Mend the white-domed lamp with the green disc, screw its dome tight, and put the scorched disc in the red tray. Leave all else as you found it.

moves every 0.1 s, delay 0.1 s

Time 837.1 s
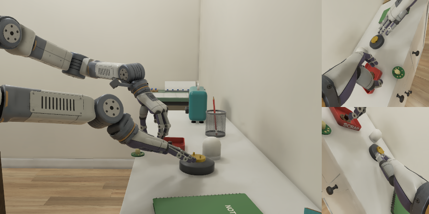C510 R497580431518598495588486545030t555604575i527643597m504653602r482645597l460622587e403519374 L492568488500600500422500562050t515486624i524421625m507421625r490460564l478461559e414514559

L475500483500511501500r500500502
L483500488499510500500
L489500492499509500500
L495500496500506500500
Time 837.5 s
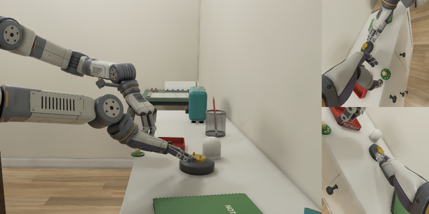C510 R497580431518598495588486545030t555604575i527643597m504653602r482645597l460622587e403519374 L483567482500600500431500572050t515486624i524421625m507421625r490460566l478461559e412512561

L497500498
hold
hold
hold
L500507500t500494501i500506501m500506500
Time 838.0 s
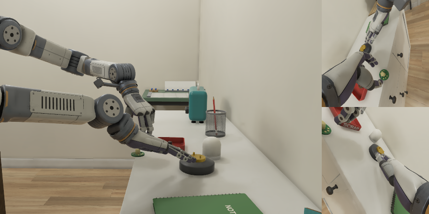C510 R497580431518598495588486545030t555604575i527643597m504653602r482645597l460622587e403519374 L482567482500600500434500575050t515486624i524421625m507421625r490460566l478461559e412511561

L501514500t501498500i500501500m500501499
L500520500t501493500i500503500m500503499r500500499l501500499
L501521500t500496500i500506500m500505500r500500501l501500500
L500518500i500505500m500508500
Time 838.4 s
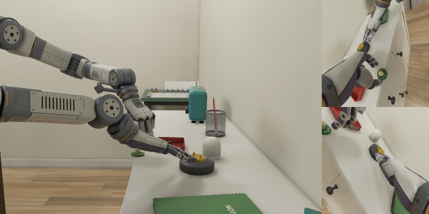C510 R498580431518598495588486545030t555604575i527643597m504653602r482645597l460622587e403519374 L482573482500600500434500575042t515481624i524424625m507424625r490460565l479461559e412514560

L500512500t500497500i500505500m500504500r500500501
L500507500t500496500i500504500m500505500
L500504500i500504500
Lt500496500
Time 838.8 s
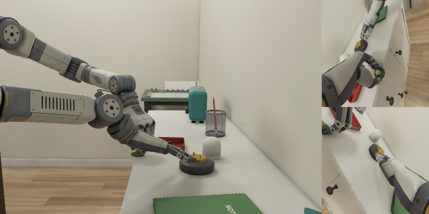C510 R497580431518598495588486545030t555604575i527643597m504653602r482645597l460622587e403519374 L482577482500600500434500575031t515477624i524431626m507431625r490460566l479461559e411518559

Lt500496499i500503499r500500499
Lt500498500i500501500
Li500499500
Li500499500
Lt500490500i500510500m500510500
Lt500498500i500502500m500501500
Lt500492498i499504499m499504499r500500498l500499498
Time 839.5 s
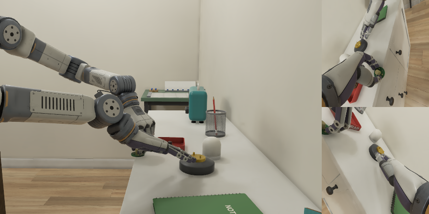C510 R497580431518598495588486545030t555604575i527643597m504653602r482645597l460622587e403519374 L482578482500600500434500575022t515472624i524434625m507434625r490460566l479461559e411518559

Lt500496500i500505500m500505500r500500501l500499500
Lt500497500i500504500m500504500r500500501l500500501
Li500504500m500504500
Lt500499499i499501499m500500499
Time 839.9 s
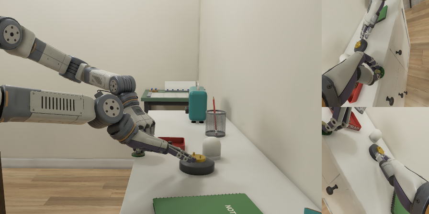C510 R497580431518598495588486545030t555604575i527643597m504653602r482645597l460622587e403519374 L482578482500600500434500575010t515466624i524441626m506441625r490460566l479461559e411518559

Lt501493498i499503499m500503499r500500498l500500498
Lt501488496i499505498m500505498r500500497l501500497
Lt501487496
L500495500i499506498m499506497r500500497l501499497
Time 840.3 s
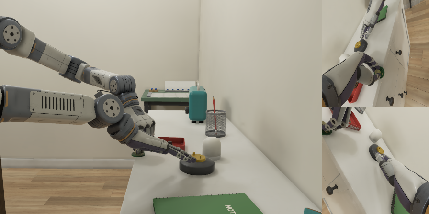C510 R498580431518598495588486545030t555604575i527643597m504653602r482645597l460622587e403519374 L482578482500600500434500575008t515464624i523441625m507441625r490460565l479461558e411518559

L500487500500498500500i499506498r500500497
L503475498500492500500l500500498
L508464495500482500500r500500497l500500498
L517462489500475500500e512516486
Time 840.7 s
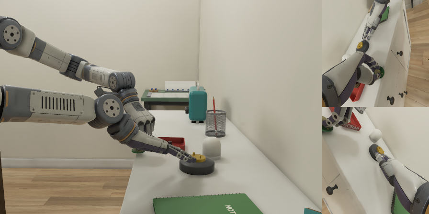C510 R498580431518598495588486545030t555604575i527643597m504653602r482645597l460622587e403519374 L482575482500600500433500574007t515464623i524442625m506442624r490460562l479460555e411516560

L528470482500472500500m500505498r500499497l500499498e522535470
L538481475500471500500
L545491470500470500500
L548497468500469500500r500499498l500499498
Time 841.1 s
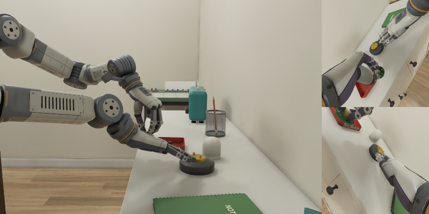C510 R497580431518598494588486545030t555604575i527643597m504653602r482645597l460622587e403519374 L492561475500600500410500544007t515464623i524442625m506442624r490459558l479460553e419526550

L549500466500468500500
L548501467500467500500
L547502468500467500500r499499499
L542504471501469499500
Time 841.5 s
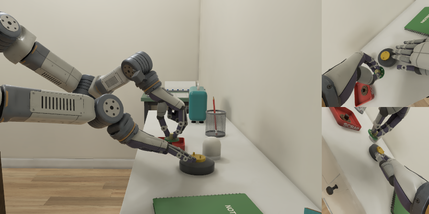C510 R497580431518598494588486545030t555604575i527643597m504653602r482645597l460622587e403519374 L511560463499600499400499502007t515464623i524442625m506442624r490459557l478459551e434537524

L535508475501472499500
L525511482501477499500
L514512491501486500500
L505511497501494500500
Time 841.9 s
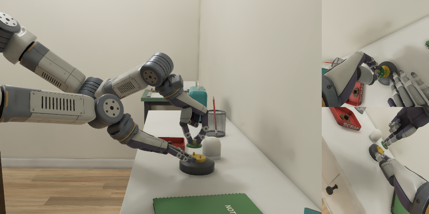C510 R498580431518598495588486545030t555604575i527643597m504653602r482645597l460622587e403519374 L525562452500600499406500465007t515464623i524442625m506442624r490458556l478459551e443537500

L501508500
L500506501
hold
hold
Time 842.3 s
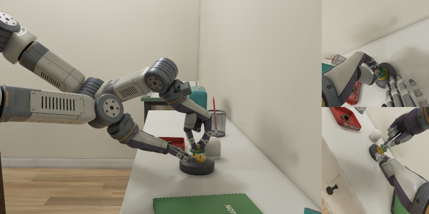C510 R498580431518598495588486545030t555604575i527643597m504653602r482645597l460622587e403519374 L526565452500600500408500460007t515464623i524442625m506442624r490458556l478459551e443537497

hold
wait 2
L499501499500501500500
L499502499
L499503499
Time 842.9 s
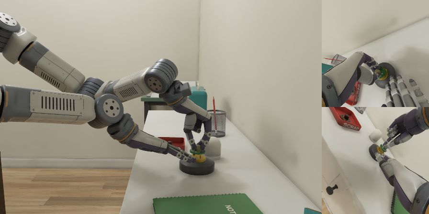C510 R497580431518598495588486545030t555604575i527643597m504653602r482645597l460622587e403519374 L526565452500600500408500460007t515464623i524442625m506442624r490458556l478459551e443537497

L500504500
L500506500
L500506500
L500506500
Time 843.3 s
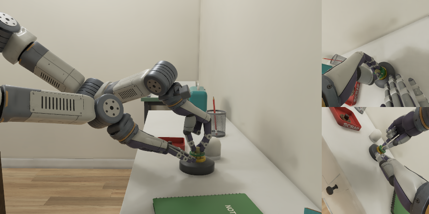C510 R497580431518598495588486545030t555604575i527643597m504653602r482645597l460622587e403519374 L526567452500600500408500461007t515464623i524442625m506442624r490458556l478459551e443538497

L500504500
hold
hold
L500501500t500490497m500504499r500499500
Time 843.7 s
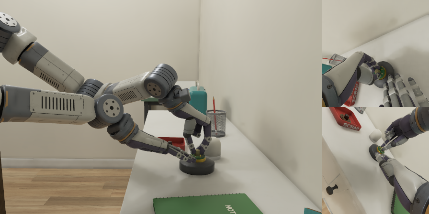C510 R498580431518598495588486545030t555604575i527643597m504653602r482645597l460622587e403519374 L526569452500600500408500461007t515464623i524442625m506442624r490458556l478459551e442538497

Lt500496499i500502500m500502500
Lt500501500i500499500m500499500r500501500
L500500500t500503500i500497500m500497500r500501500
L500493500t500505500i500495500m500495500
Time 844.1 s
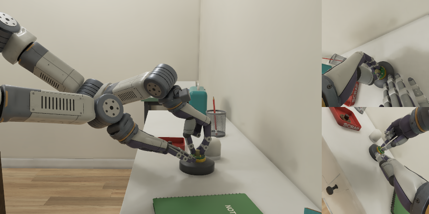C510 R497580431518598495588486545030t555604575i527643597m504653602r482645597l460622587e403519374 L526569452500600500408500461009t515465624i524441625m506441625r490458556l478459551e442538497

L502483502t500515500i501486500m500485500r500500503l500500502
L509475514499498500500i500487500r500501504l500501503
L516474527500497500500t500510501r500499505l501502506
L523482540500496500500r500501505l501502505e508484516
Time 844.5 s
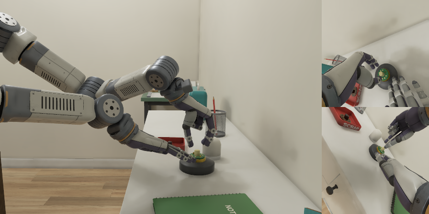C510 R497580431518598495588486545030t555604575i527643597m504653602r482645597l460622587e403519374 L528562455500600500409500459035t515478624i524428625m506427625r490459559l478459553e444536498

L527492544500497500500r500501504l500500503e507485517
L525499542500497500500t500501500r500502503l500500502e505487515
L521500534500497500500r500500502l500500502
L514500523500496499500r500500502
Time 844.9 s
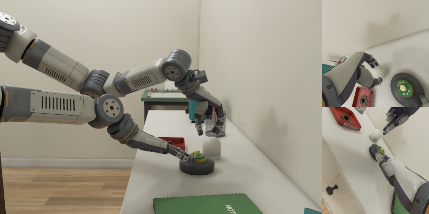C510 R498580431518598495588486545030t555604575i527643597m504653602r482645597l460622587e403519374 L537559470500600500410500456039t515480625i524426625m506426625r490460564l478460558e447531503

L508501515500496499500
L504502507
L503501504
hold
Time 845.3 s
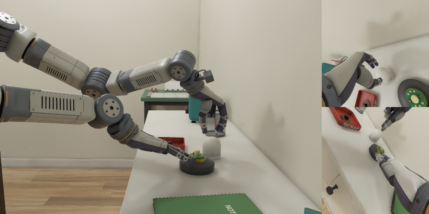C510 R497580431518598495588486545030t555604575i527643597m504653602r482645597l460622587e403519374 L541559476500600500412500452040t515481624i524426625m506426625r490460566l478461559e447529505

hold
hold
L500509500t500512500i500488500m501488500
L500518500t500514500i500486500m501486500
L499527500
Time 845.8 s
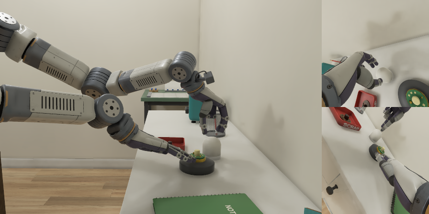C510 R497580431518598495588486545030t555604575i527643597m504653602r482645597l460622587e403519374 L541561476501600500412500452051t515486625i524420625m506420625r490460566l478461559e447529505

L499529500m500495500
L500525500
L500517500
L500509500
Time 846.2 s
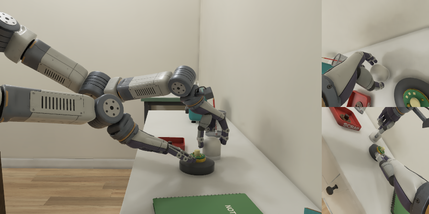C510 R498580431518598495588486545030t555604575i527643597m504653602r482645597l460622587e403519374 L541570476500600500412500452067t515495624i524412625m507412625r490460566l478461559e445532504

L500505500
hold
L500501500500500501500
hold
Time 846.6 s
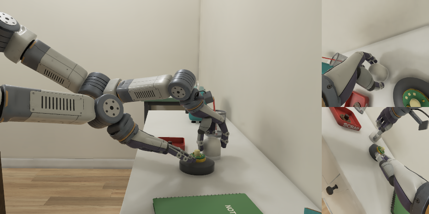C510 R497580431518598495588486545030t555604575i527643597m504653602r482645597l460622587e403519374 L541573476501600500412500452068t515495624i524412625m506412625r490460566l478461559e445533503

hold
hold
Lt500487500i500513500m500512500
hold
Lt500488500i500512500m500512500
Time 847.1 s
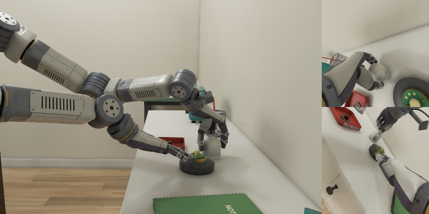C510 R497580431518598495588486545030t555604575i527643597m504653602r482645597l460622587e403519374 L541573476500600500412500452056t515489625i524418625m506417625r490460566l478461559e445533503

Lt501498500i499499500m500498500
Lt501489499i499502500m500501499r500499498l501500498
Lt502481497i499505499m500504498r500500497
R501501502 L500495500500499500500i499508499m500507498l501500497
R503502504 L500486500500497500500t501480497i499513499m500512498r500500497
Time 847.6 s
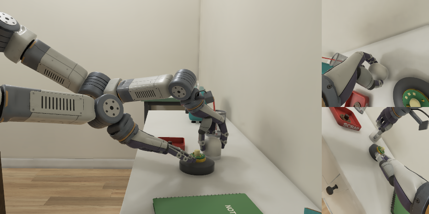C510 R497580431518598495588486545030t555604575i527643597m504653602r482645597l460622587e403519374 L541573476500600500412500452053t515487625i524419626m506419625r490460565l479461558e445533503

R504504505 L499472497500488499500i499514498r500500497l501500498
R503507503 L496460493500476500500l500500498
R501510501 L490456483500466500500r500500497l500500498
R499513499 L483462471501461500500
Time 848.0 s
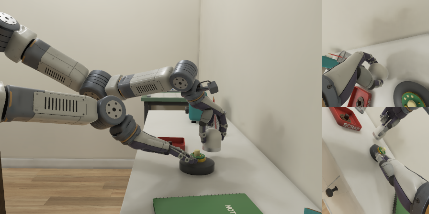C510 R499581433518598495588487545030t555604575i527643597m504653602r482645597l460622587e403519377 L541567476500600500417500444051t515486624i524420625m507420625r490460561l479461556e448530500

R499514499 L477476460501459501500t501479496i499511499m499510498r500499497l500499498
R499516499 L474490454501458501500
R499519499 L475503456501460501500
R500520499m501496505 L481515464501466501500r500499498l500499498
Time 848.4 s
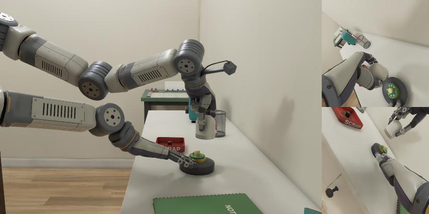C510 R499585433520598496588484545033t555604575i526646593m503657598r482645597l460622587e402521378 L532553462500600499462500407051t515487624i524420625m506421625r490459558l479460553e452522480

R500519499m502495506 L488520477500475501500
R500516499497501505500i502494507 L496519490
Ri502491511m503491512 L501514498500496500500r499498499
Ri502490512m503490513 L503509501
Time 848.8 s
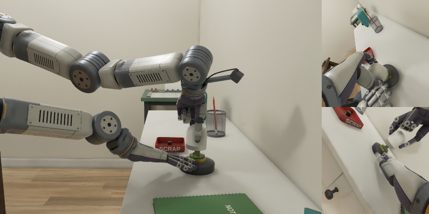C510 R499588433524597498587479545036t555604575i526650589m503660593r482645597l460622587e401523378 L525558451500600500497500400051t515487624i524420625m506421625r490459556l478459551e452516464

Ri502489513m503489513 L503506500
Ri502489513m503488514
Ri502488514m504488514
Ri503488514m504489512
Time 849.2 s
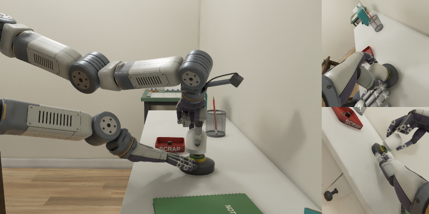C510 R499587433525597499587478545034t555604575i526647591m503658596r482645597l460622587e401524378 L525560452501600501497501400051t515487624i524420625m506421625r490457556l478459551e451516464

Ri503488514m504488513
Ri503489512m504487514
Ri503488513m505488513
Ri503487514m505488513 L504504501
Ri503487514m505487514l500502497 L505505501
Ri503486515 L506505501
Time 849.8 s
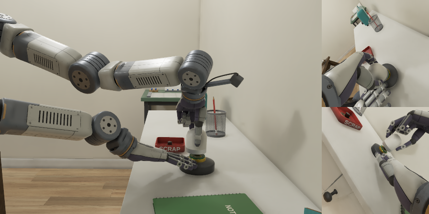C510 R499587433526597500587477545033t555604575i526647593m504657598r482645597l460622587e401524378 L525560452501600500497500400051t515487624i524420625m506421625r490457556l478459551e451516464

Ri503485515m505486514 L505504501
Ri503485515m505485515 Lt500479497m501510498
hold
Ri503484515m504485515
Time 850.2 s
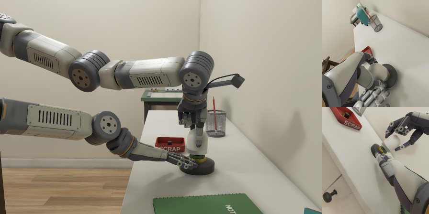C510 R499587433526597500587477544031t555604575i527645595m504655599r482645597l461622587e401524378 L526561452501600500497500400051t515487624i524420625m506421625r490457556l478459551e451515464

hold
Ri503484515m505484515 L504505500
Ri503484515m505484516 L504508500
Ri503484515 L504510500
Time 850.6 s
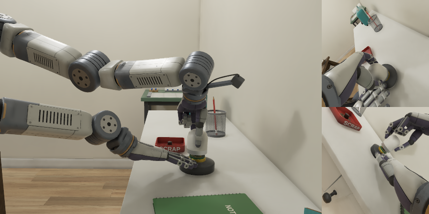C510 R500586433526597500587477544031t555604575i527644595m504655600r482645597l461622587e401523378 L526561452501600500497500400051t514487624i525421625m507421625r490457556l478459551e451515463

Ri502483515 L504510500
Rm505484516 L504510500
Rm505484515 L504509500t503478497i498511499
Rm505485514 L503507501
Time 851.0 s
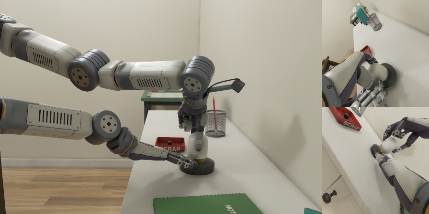C510 R500586433526596500586476544030t555604575i527643597m504654602r482645597l461622587e401523378 L526564452501600500497500400051t514487624i525421625m507421625r490457556l478459551e451514462

Ri502484514
hold
hold
L504503500500506501500
